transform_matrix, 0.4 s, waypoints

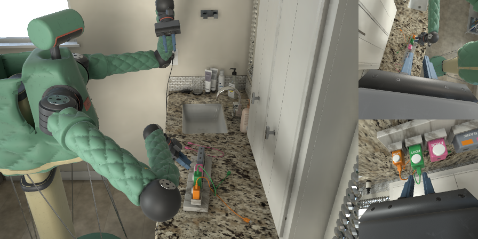R 568 -220 177, 67 -22 -70, 30 95 -2, 23. L 541 44 620, 1 -62 -78, -99 12 -11, 26. Base. Camera 372 -1354 1074, 12 86 -50, 99 -15 -2
right matrix: -0.676 0.297 0.675 0.568 0.199 0.955 -0.221 -0.220 -0.710 -0.015 -0.704 0.177; gripper: 0.023
left matrix: -0.166 -0.986 0.011 0.541 -0.774 0.124 -0.621 0.044 0.611 -0.112 -0.784 0.620; gripper: 0.026
base: 0.000 0.000 0.000

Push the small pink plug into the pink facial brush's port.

right matrix: -0.689 0.597 0.410 0.557 0.537 0.801 -0.265 -0.231 -0.487 0.037 -0.873 0.236; gripper: 0.030
left matrix: -0.541 -0.828 -0.149 0.573 -0.741 0.553 -0.382 0.075 0.399 -0.096 -0.912 0.546
